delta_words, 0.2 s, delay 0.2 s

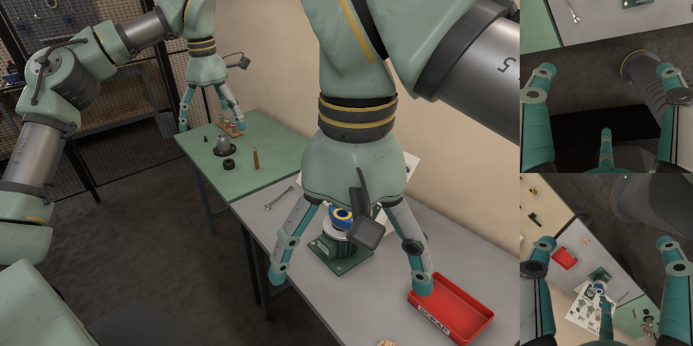R 68 263 222, 0 100 0, -78 0 62, 142, tips 0 -82 147, 71 41 147, -71 41 147. L -136 278 657, 0 100 0, 78 0 -63, 142, tips 0 82 147, 71 -41 147, -71 -41 147. Base. Camera 758, -6 57 82, 99 10 0

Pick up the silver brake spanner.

R right 1 away 1 L right 1 away 1 B538526470
